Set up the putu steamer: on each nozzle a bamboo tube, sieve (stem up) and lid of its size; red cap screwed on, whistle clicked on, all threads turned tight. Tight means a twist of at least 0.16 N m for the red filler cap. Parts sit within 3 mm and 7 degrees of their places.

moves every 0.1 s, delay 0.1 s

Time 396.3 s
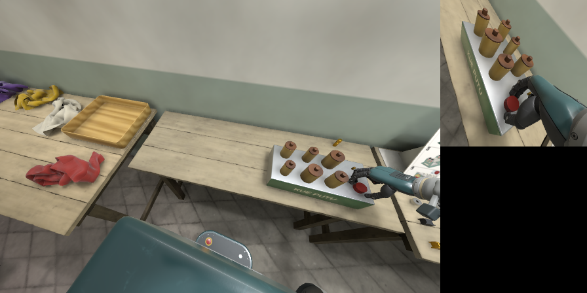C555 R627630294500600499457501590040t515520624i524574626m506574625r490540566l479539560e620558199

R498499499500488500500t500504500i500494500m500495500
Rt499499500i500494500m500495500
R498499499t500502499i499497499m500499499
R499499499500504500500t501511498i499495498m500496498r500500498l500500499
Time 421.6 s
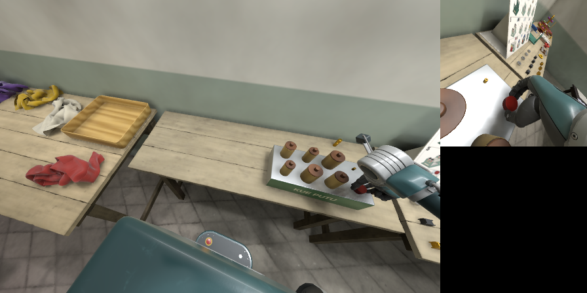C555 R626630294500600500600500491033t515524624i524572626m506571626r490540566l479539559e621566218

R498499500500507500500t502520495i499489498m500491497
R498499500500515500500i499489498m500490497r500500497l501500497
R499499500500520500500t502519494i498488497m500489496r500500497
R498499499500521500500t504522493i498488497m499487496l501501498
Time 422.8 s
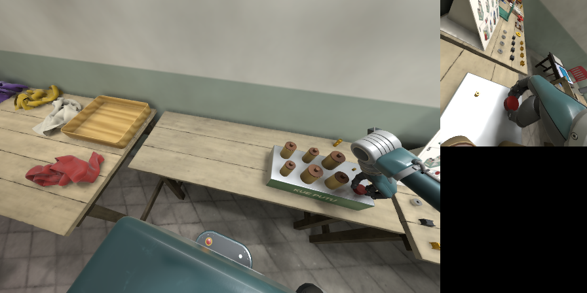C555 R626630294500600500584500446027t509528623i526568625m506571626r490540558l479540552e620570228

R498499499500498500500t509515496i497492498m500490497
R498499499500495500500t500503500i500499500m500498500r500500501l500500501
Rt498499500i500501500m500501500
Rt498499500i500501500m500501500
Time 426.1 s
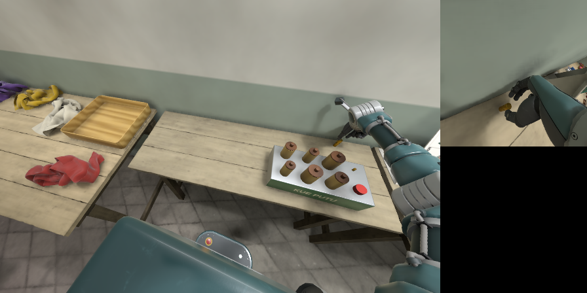C555 R647637358500600500592500539029t515525624i524568625m506569625r490540566l478539560e605574268

R499515497i500495500m500495500
R498510500t500504500i500495500m500494500
R498505500t500504500i500495500m500494500
Ri500495500m500494500
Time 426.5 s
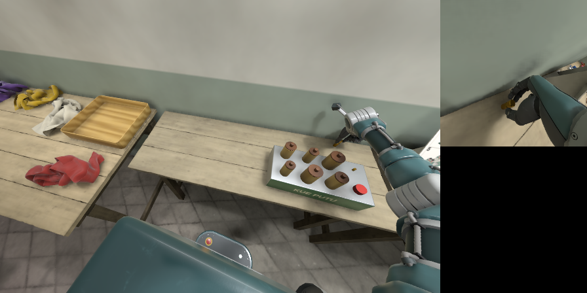C555 R647643357500600500592500539019t515530624i524563626m506563626r490540566l478539560e603576268

Rt499504500i500494500m500494500
Rt499499500i500494500m500499500
Rt500503499i500499499m500498499
R498497498500499500500t501508498i499498499m500497498r500500498l500500498
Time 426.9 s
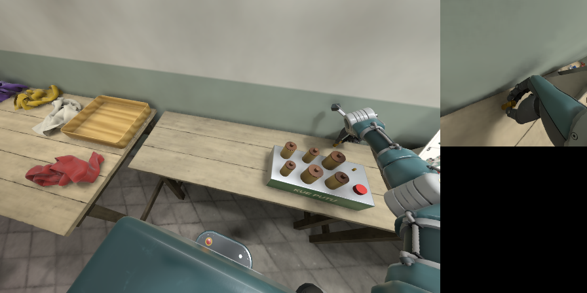C555 R647644357500600500592500539013t515530625i524557626m506558626r490540566l478539560e603577268

R497488495500497500500t502513496i499498498m500495497r500500497l501500497
R496476489500495500500t501509498m500496498r500500497
R493467477501491500500t501509498i499495499m499495498r500500497l501501497e526485465
R489465465501488500500i499495499r500500497e531481452
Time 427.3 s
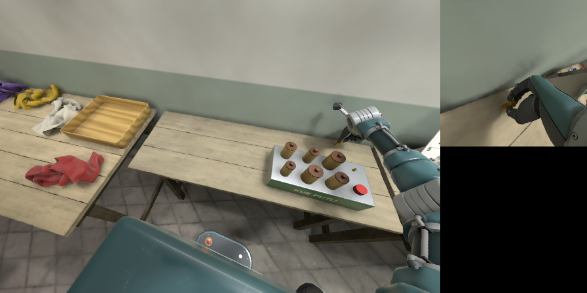C555 R646639355500600500591500543011t515533624i524558625m507558625r490540564l479539557e607575264

R486466457500485500500t501510497i499494498m499494498r500500497l500500498
R485469456500484500500t501511497r500500497l500500498
R484471455500483500500t501512497l500500498
R484473454499483500500t501512496r500501497l500501498
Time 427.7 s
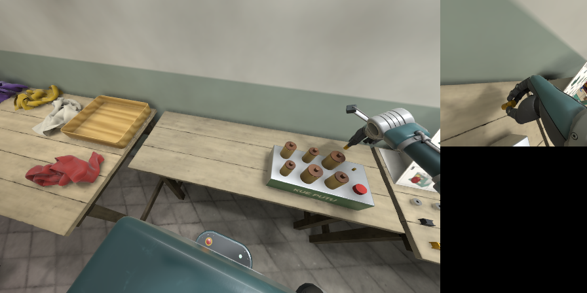C555 R641626340501600501581499559010t515533624i524557625m506558626r490540560l479540555e618567242

R484475453499484500500l500501498
R484477455500485501500m500494497
R486483461500488501500
R489489470500491501500t501511497i498494498r499501499l500501499
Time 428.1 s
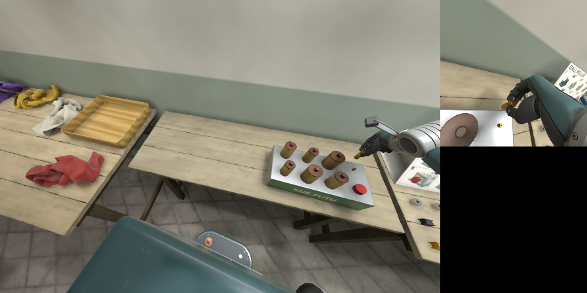C555 R634615320501600501563499577010t515533624i524558625m506558626r490541557l478541552e622560216

R493495483
hold
Rr500502499
hold
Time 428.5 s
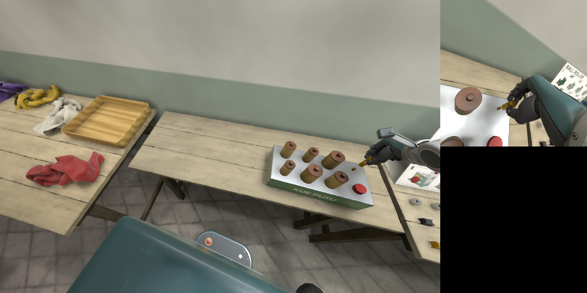C555 R632613314500600501559499581010t515533624i523558625m506557625r490541556l478542551e622559211

hold
hold
hold
R500506500
R500512500
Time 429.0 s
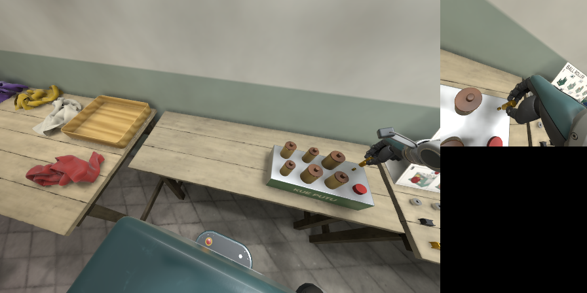C555 R633614314500600501559500581010t515533624i523558625m506557625r490543556l478542551e622559211

R499515499
R499514499
R499512500
R499510500
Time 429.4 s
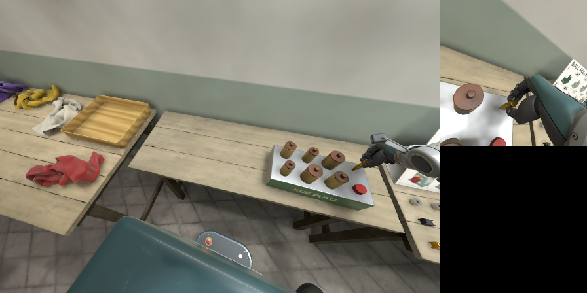C555 R633619314500600500559500581010t515533624i523558625m506557625r490543556l478542551e622560211

R499509499
R499508499
R498505499
hold
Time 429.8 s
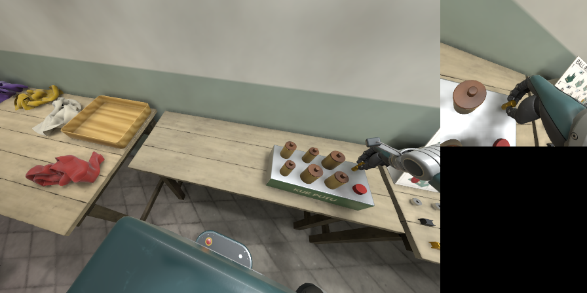C555 R633623314500600501559500581010t515533624i523558625m506557625r490543556l478542551e622561212

hold
hold
R499504499t501518494i499491497m500492497
R499508499t502522492i498488496m500490496
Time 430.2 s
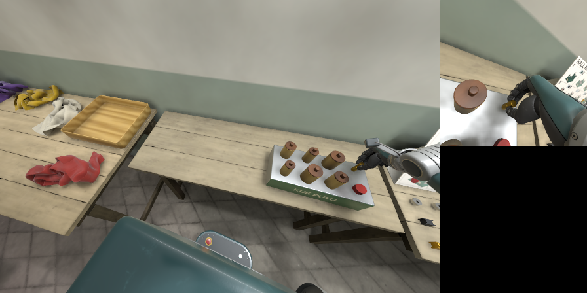C555 R633624314500600501559499581010t515533624i524558625m506557625r490543556l478542551e622561212

R499512499t502523491m500490495
R499515499
R499515499
hold
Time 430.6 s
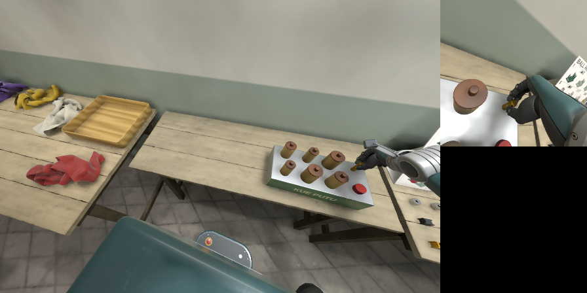C555 R634625315500600502559498581008t515534624i524557625m506557624r490543556l478542551e623562213

R499513498498500500500
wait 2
R499508498
R499503498
R499500499
